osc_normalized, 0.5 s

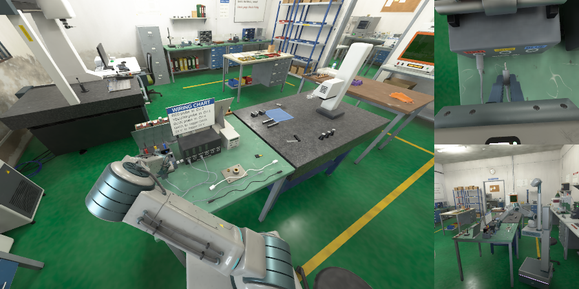R 564 341 50, 38 13 -91, 30 -95 0, 11. Base. Head -10 42. Camera 6 136 748, 73 -13 -67, -17 -98 0

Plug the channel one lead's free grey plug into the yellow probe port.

[0.077, 0.021, -0.008, 0.000, -0.001, -0.014, 1.00, 0.000, 0.000, 0.000, 0.000, 0.000]
